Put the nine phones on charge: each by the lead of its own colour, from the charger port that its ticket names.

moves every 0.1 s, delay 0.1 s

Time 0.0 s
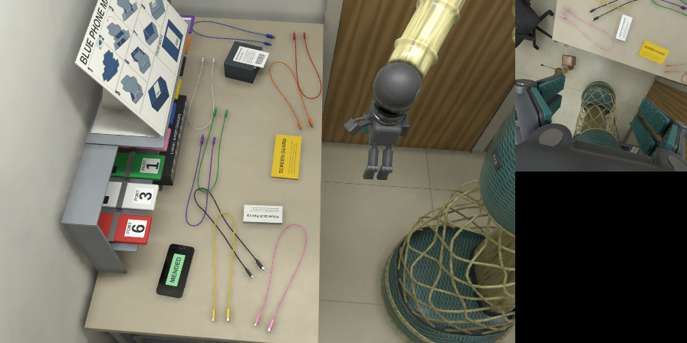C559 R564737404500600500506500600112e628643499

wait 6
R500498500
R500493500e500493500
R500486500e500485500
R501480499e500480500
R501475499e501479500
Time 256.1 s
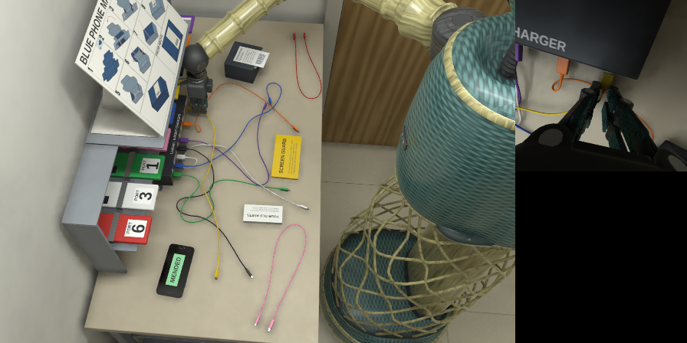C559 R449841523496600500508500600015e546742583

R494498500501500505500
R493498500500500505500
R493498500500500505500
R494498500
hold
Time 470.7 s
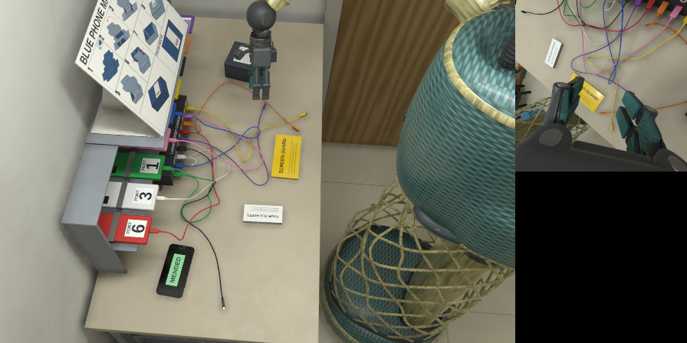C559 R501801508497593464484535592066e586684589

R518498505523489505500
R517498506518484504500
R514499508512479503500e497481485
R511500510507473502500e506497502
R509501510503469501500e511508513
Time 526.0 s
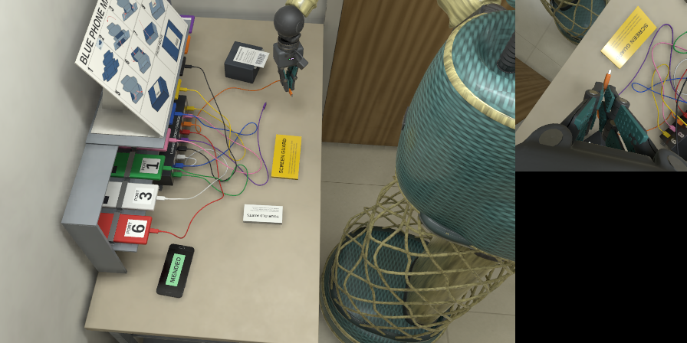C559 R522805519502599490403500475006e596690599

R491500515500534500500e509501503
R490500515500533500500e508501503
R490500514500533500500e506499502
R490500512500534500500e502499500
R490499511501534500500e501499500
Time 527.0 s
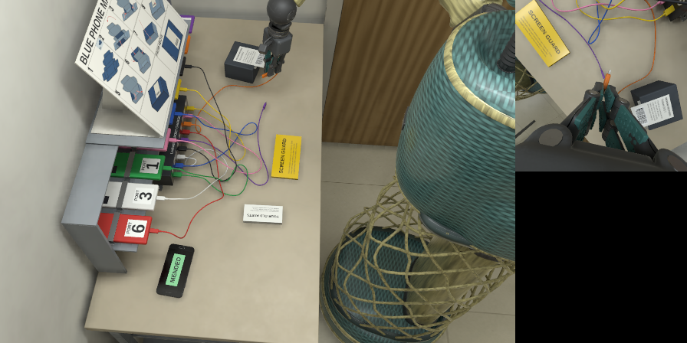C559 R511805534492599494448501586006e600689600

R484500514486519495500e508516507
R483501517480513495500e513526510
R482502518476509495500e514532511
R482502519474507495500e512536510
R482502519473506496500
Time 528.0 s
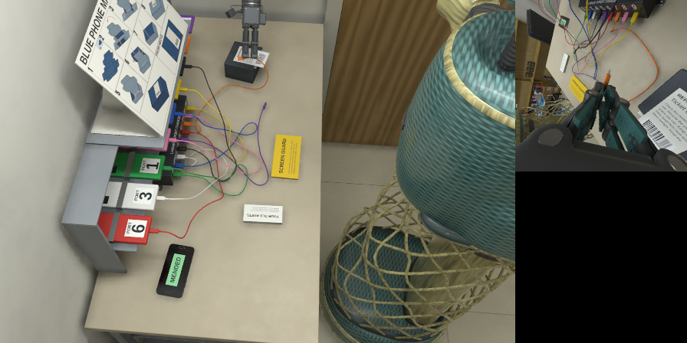C559 R492806552496567426494574567006e603718606

R483504516472506500500e487542494
R483505516472506500500e484543491
R482505514473506501500
R479504512476505501500
R476504509481504501500
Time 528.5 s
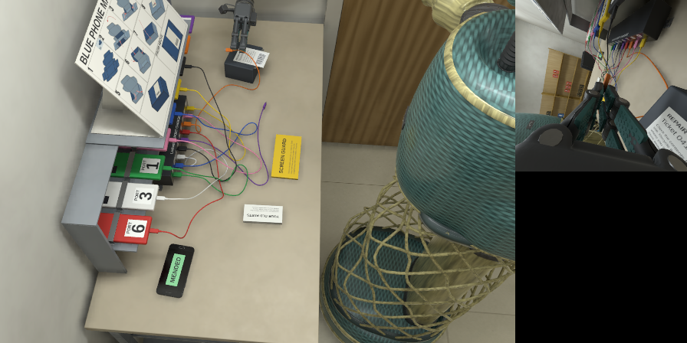C559 R482809562487521403500598522006e595740602

R472504505487503501500
R470504502493502500500
R473503499497500500500
R478501498
R486500498
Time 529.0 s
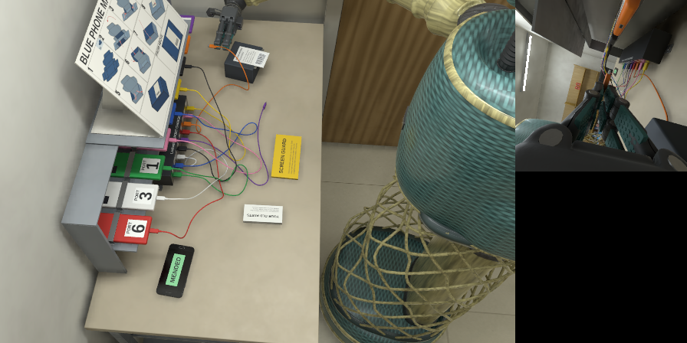C559 R468811566482500402500600500006e579753592

R493500498
hold
hold
hold
hold
hold
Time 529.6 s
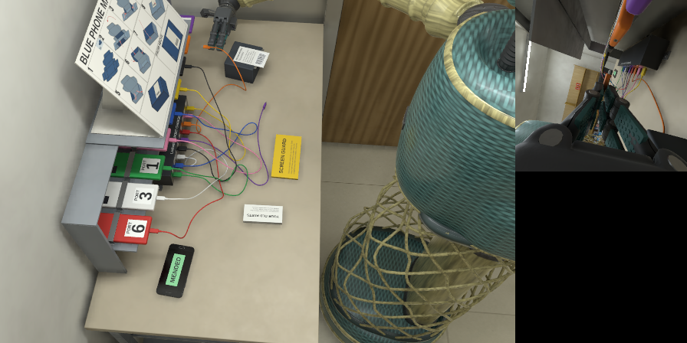C559 R463811566482500402500600500006e575754589

hold
hold
R500499499
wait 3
R497499499
R494498499
R488497499
R484497500
R483497500
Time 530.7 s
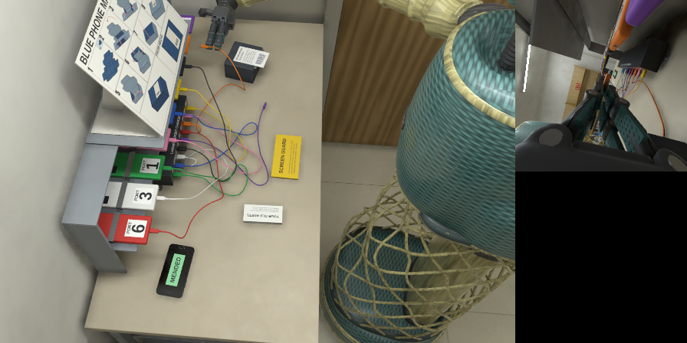C559 R461810566482500402500600500006e572755587

R486498500500501499500
R491499500
R495499500
hold
hold
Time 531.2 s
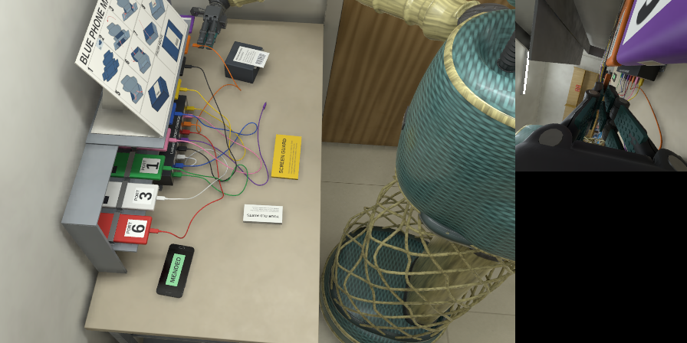C559 R454810567482500402501600500006e565757582

hold
hold
R500500499500500501500
hold
hold
hold
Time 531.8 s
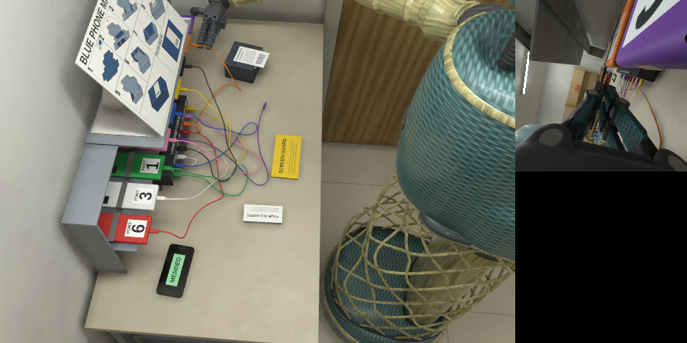C559 R454810567482500402500600500006e565757582

R499499499
R497499499
R495499499
R494500499
R494499500500500500500
R494499500
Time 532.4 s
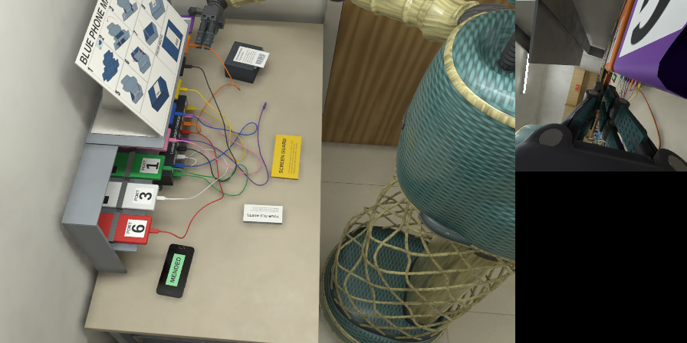C559 R453810567482500402500600500006e562758579

hold
hold
R495499499
hold
R494499499
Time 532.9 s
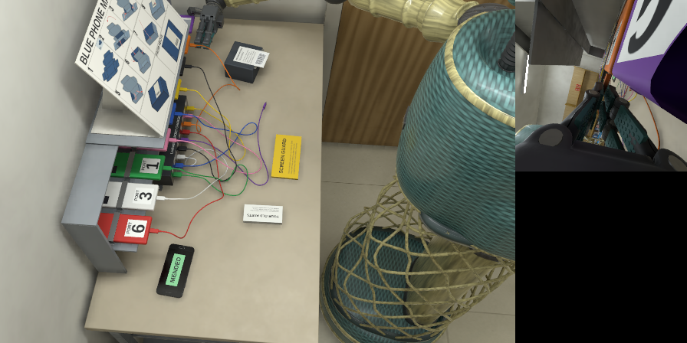C559 R452810567483500402500600500006e561758578

hold
R495499499
R495499499
R494499499
hold
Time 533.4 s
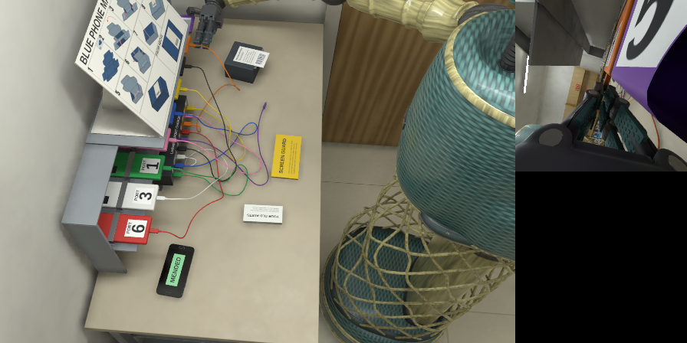C559 R451810567483500401500600500006e559759577

hold
R493499499
hold
hold
R499500499500501500500
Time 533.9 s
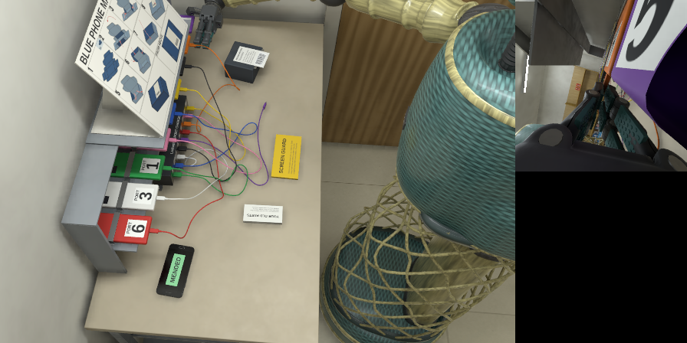C559 R451810567484500401500600500006e559759576

R500500498500502500500
hold
R500500498
hold
hold
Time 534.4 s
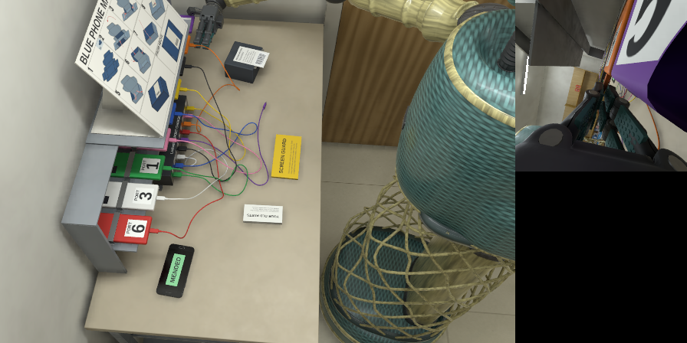C559 R451810567482500402500600500006e561758578

R500500498
hold
hold
R500500498500500500518
hold
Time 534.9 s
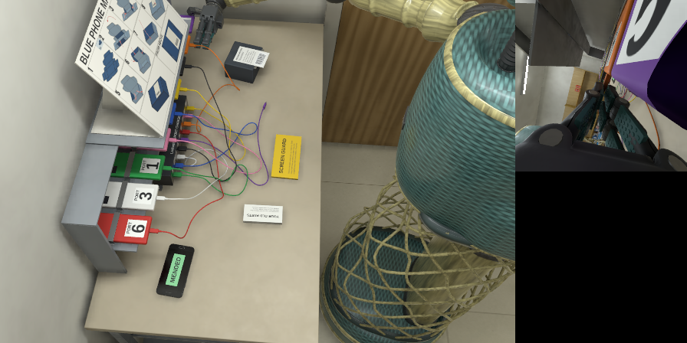C559 R451810567482500402500600500007e561758578

hold
hold
R500499500
R501499501
R502499504
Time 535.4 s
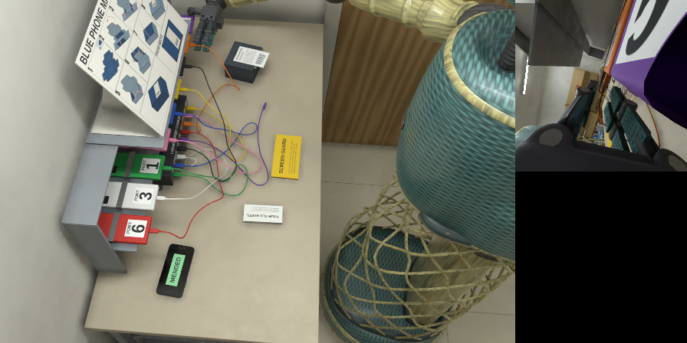C559 R452810567482500402500600500024e561758578

R504499508
R509499512
R516499516
R527497516
R538497512
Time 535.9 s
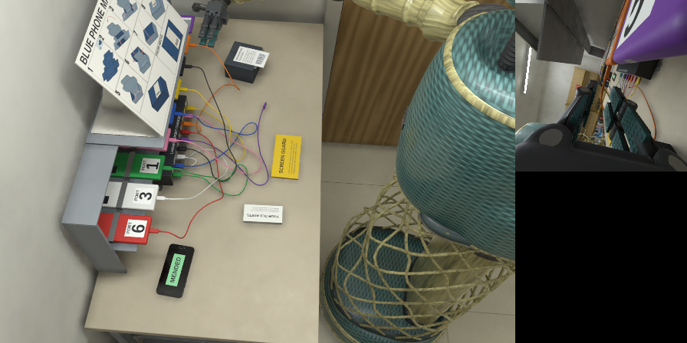C559 R457810573482500402500600500024e564758580

R544495506501500500540
R544492500503500500540
R538490495508501499540
R529489491513502498500e548469527
R521489487519504498500
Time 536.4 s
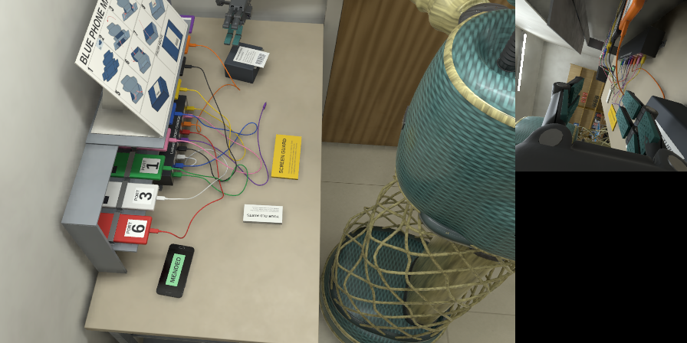C559 R478806574480508402501600508066e589746599

R515492485524505497500
R511494484527506495500
R509495483528506494500
R509495482527506494500
R509496483526505494500e516465503
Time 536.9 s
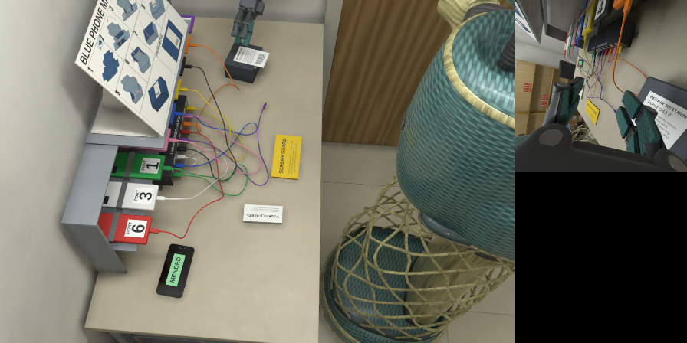C559 R486803566473551419511586550066e609725608

R508496483526505493500e508466500
R507497483525506492500e499461497
R507497482525506492500e489455493
R508498482525505491500
R507498482525505490500
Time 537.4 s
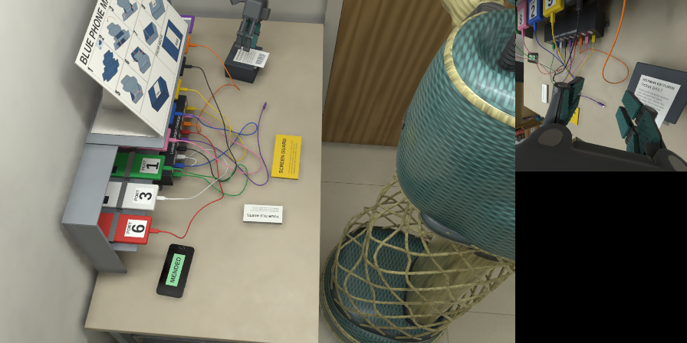C559 R490802557475585454528551581066e612704607

R507498482525506490500
R507499481525508489500e452441465
R507499480521512489500
R507499478516517491500
R508499478510523494500
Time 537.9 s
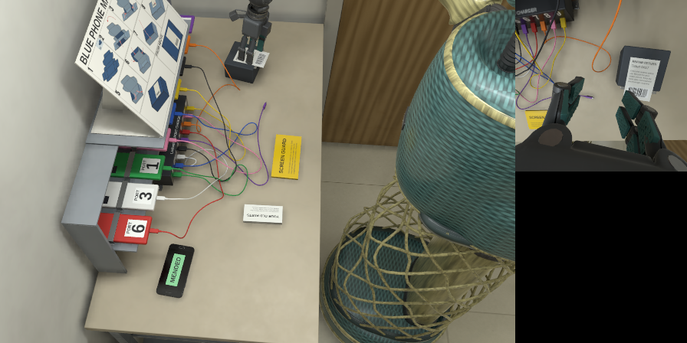C559 R494801547488599497548509587066e591674592

R507500477505528496500e472478473
R507500477502532498500e478485478
R506500478500533499500e481486479
R505500478500534500500e482486479
R505500478500534500500e482488479
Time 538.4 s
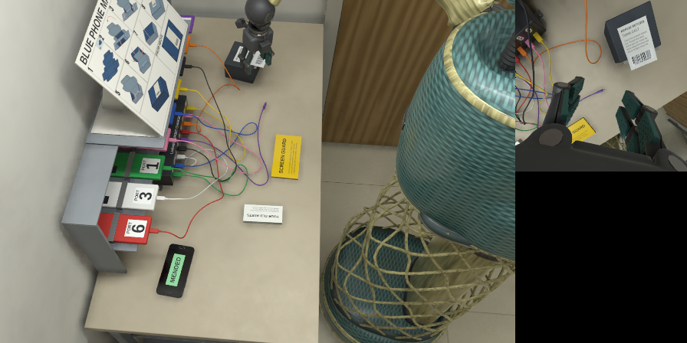C559 R498801535495600508588500548066e576661577

R505500479500534500500e483489480
R504500481500533500500e484490480
R504502483500532500500e484492480
R504507485500530500500e484495482
R503517488500524500500e480503484
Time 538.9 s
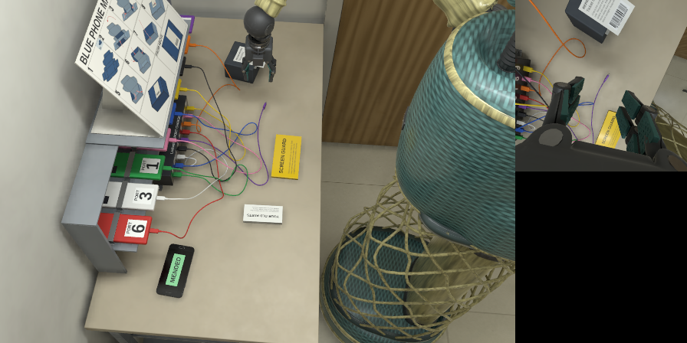C559 R501802525501599510599501487066e567655565

R502529491500518500500e476512487
R500543495500510500500e471523489
R500552498500504500500e469531491
R500553500e471534492
R500547500e475531493
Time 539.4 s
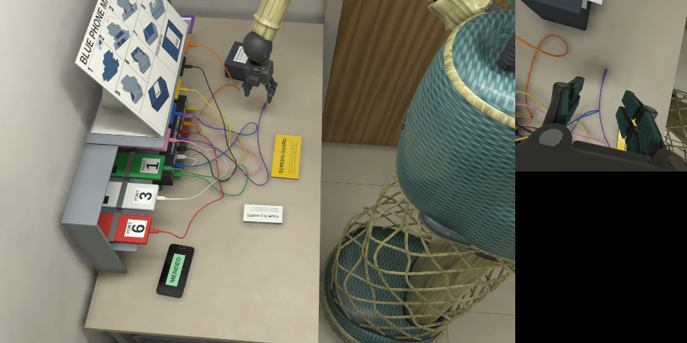C559 R501823521504599510593500464066e553663558

R501535499
R500523499
R500512500
R500504500
hold
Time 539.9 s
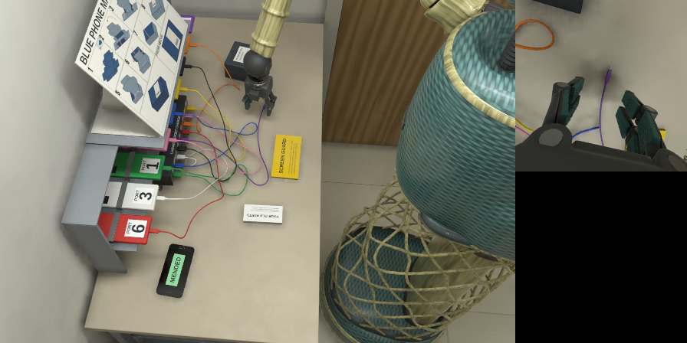C559 R501838521503599510594500465066e543675555

hold
R500500499
hold
R500500500
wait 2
R500500500500500500460
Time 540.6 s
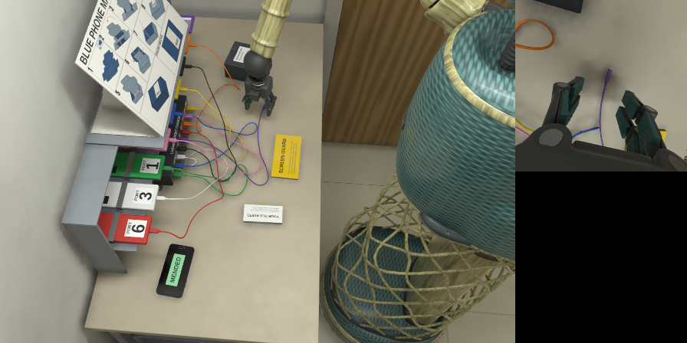C559 R501838521503599510594500465066e543675555

R502503501500500500460
R504506502500500499460
R505507503500499499500
R504507504
R503504502e501504503
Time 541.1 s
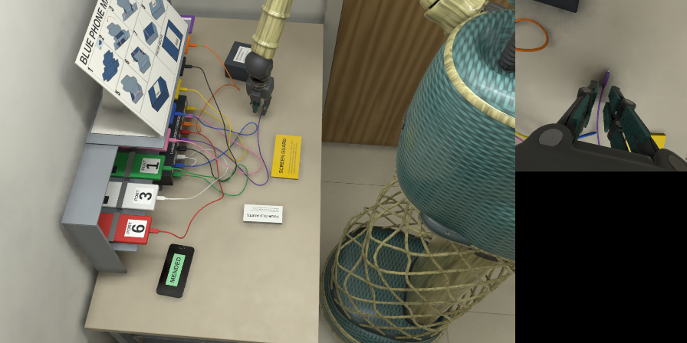C559 R503840523504599510594500466020e543676555

hold
hold
hold
hold
R500502500
R500504500
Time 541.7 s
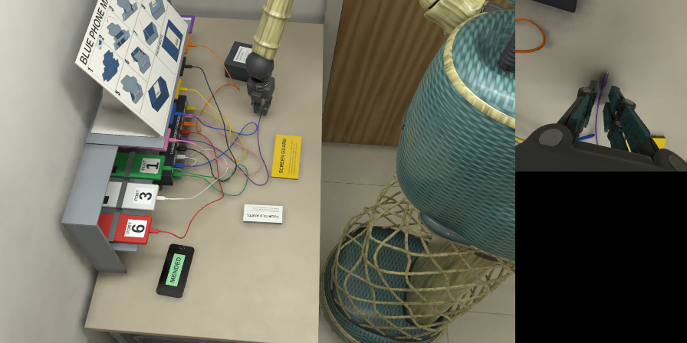C559 R503841523504599510594500466020e543677556

R499505500
R499504499500499500500
R500504499
R500505499
R500505500
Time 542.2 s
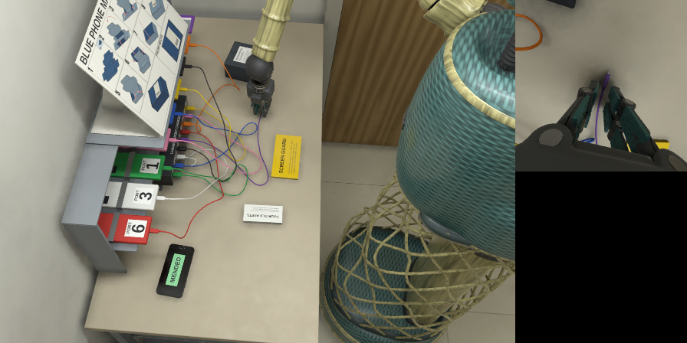C559 R503844523504599510594500466020e542679555

R500505500
hold
R501502499
R500502499
R500502500
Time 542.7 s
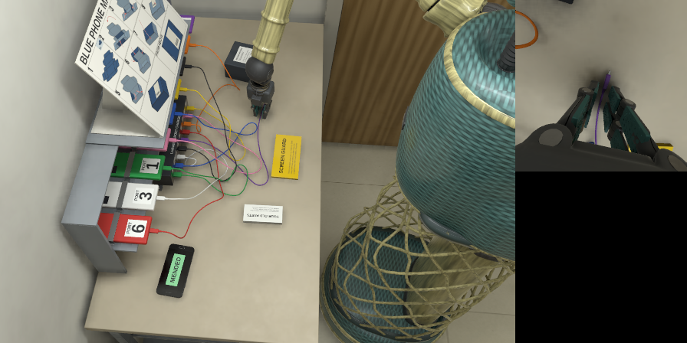C559 R503846523504599510594499467020e541681555

R500502500
R500500500
hold
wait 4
R500500499500500501480
hold
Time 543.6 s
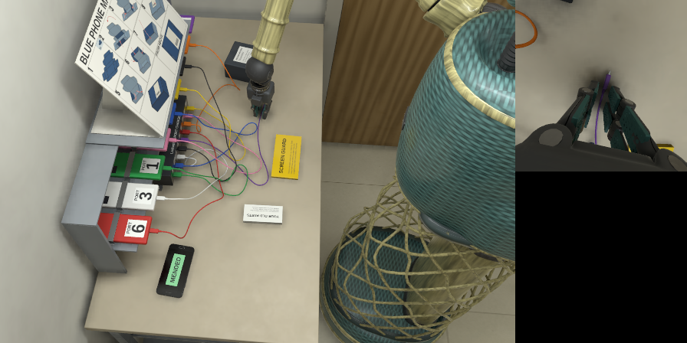C559 R503846523504599510594500467020e540681554

hold
hold
hold
hold
R500496499
R500491500
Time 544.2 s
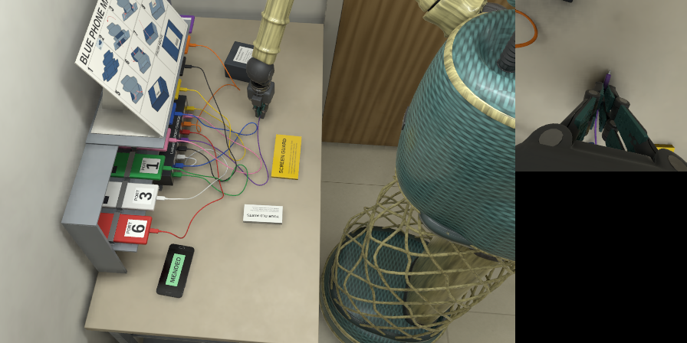C559 R503846523503599510594500467006e540680554

R500484501500498500500
R500477503500496500500
R498469507500492500500e519480511
R498465511500488499500e524479516
R497463515500485499500e528478518
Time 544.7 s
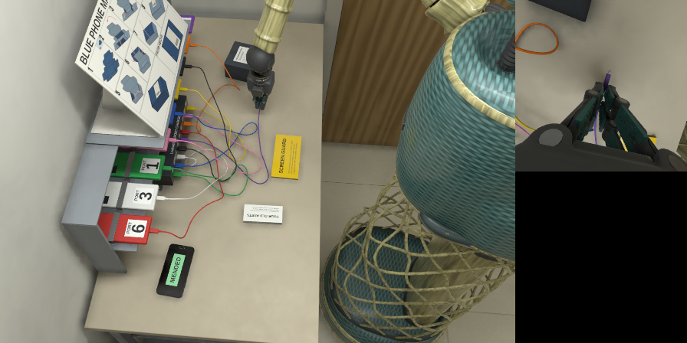C559 R502834525502599510597501475006e546673556

R496462517500483500500e530479518
R496465518500482500500e530482519
R496468520501482500500e529486519
R495475523501482500500
R494481525500482500500
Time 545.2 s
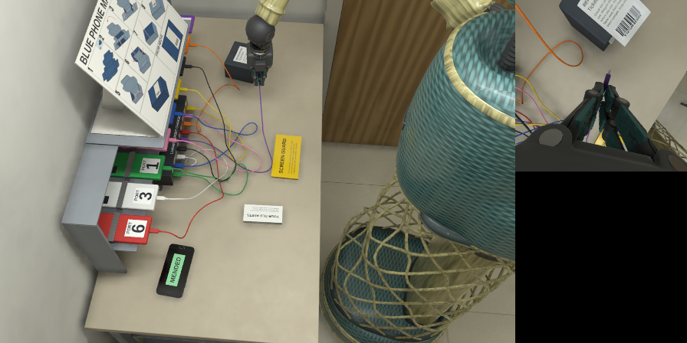C559 R500815535498599510600501508006e562662567

R494486528500482499500
R493490529500482500500e522506520
R493493530501482500500e520509520
R494493530501483500500
R494494527500485500500
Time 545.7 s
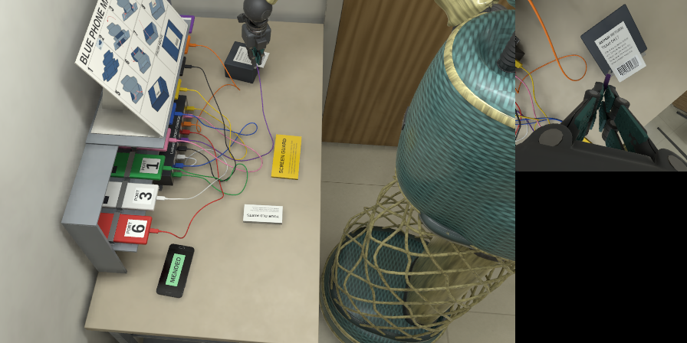C559 R497808551496599509591500541006e575664578

R495495522500487500500
R496496515501490500500
R497497509501494500500
R498498504
hold
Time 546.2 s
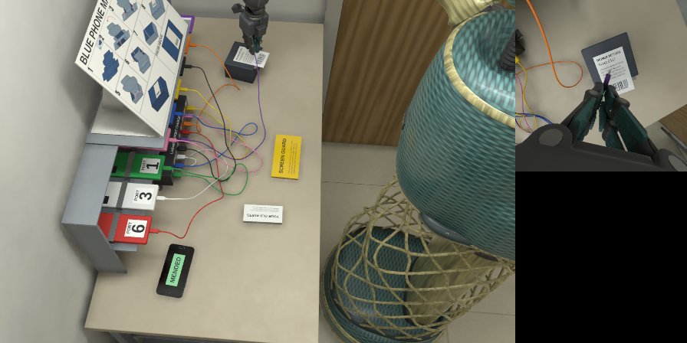C559 R494806560494599509582500557006e581666583

hold
hold
R499500502501497501500e502502502
R497500505503493503500e503500502
R494501511506488506500e502497500
R490501516509484508500e502496499
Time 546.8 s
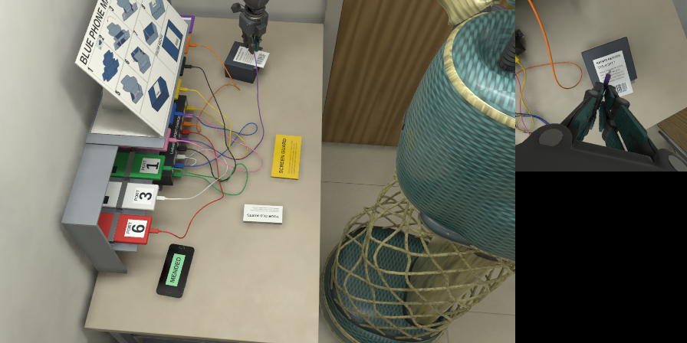C559 R494806562492599510579500562006e582666584

R488502521510479510500
R486502525511476513500
R485502528510475515500e518507513
R484502529508475516500e526518522
R484504529507475516500e533528529
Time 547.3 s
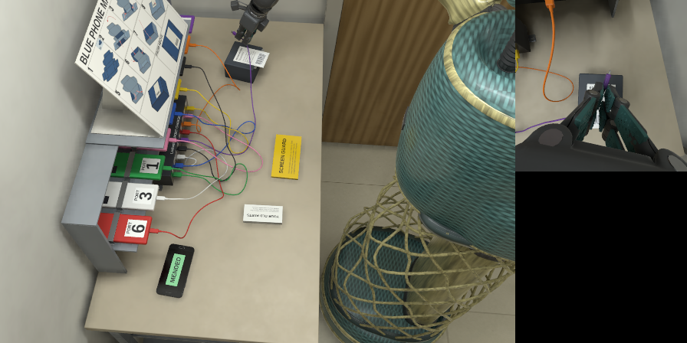C559 R487808574466592519549500587006e586667586

R484507527505477516500
R484514522503481514500
R485519518502485511500
R484521512501491507500
R481520507501496504500
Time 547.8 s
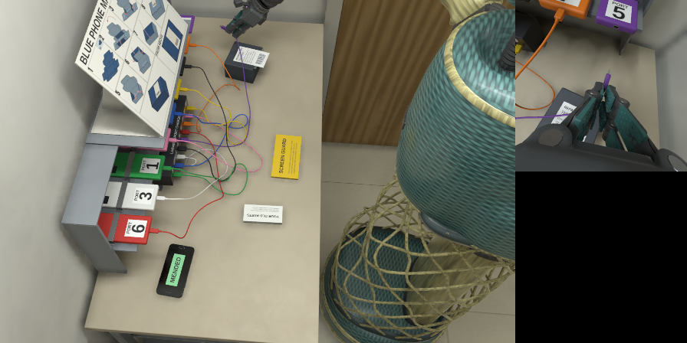C559 R478814587439579507511500599006e598685599

R476514503
R474506501
R477501500
R483499500
R491499500
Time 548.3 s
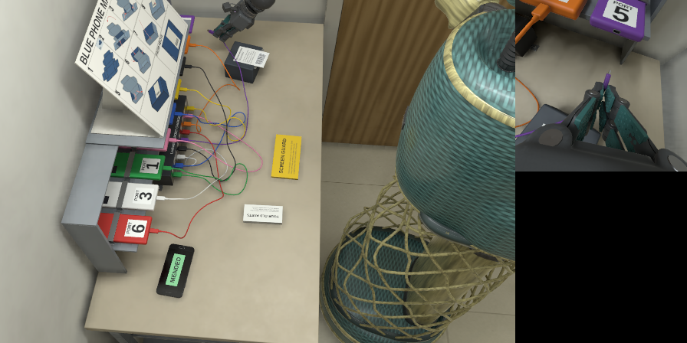C559 R466820589436577505508500600006e589693598

R496500500
hold
R500499500
hold
hold
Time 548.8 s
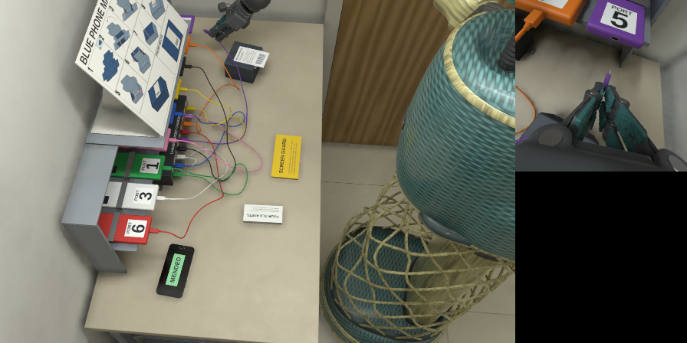C559 R463820589436576505508500600006e586693596

hold
R497498499e496496497
R494497498e491494494
R490495497
R487493496
R486493497
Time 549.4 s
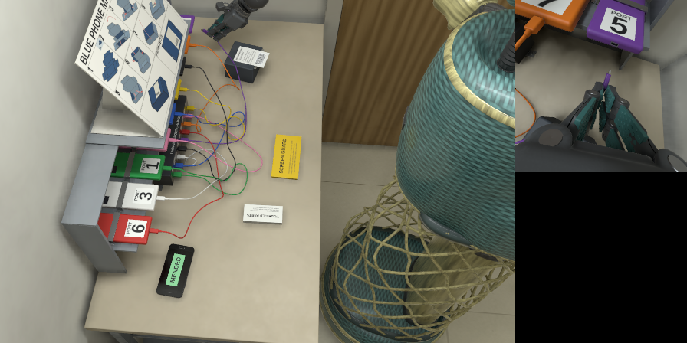C559 R461819589436576505508500600006e583691594

R486495498
R487496499
R489498500
R492499500
R495499499
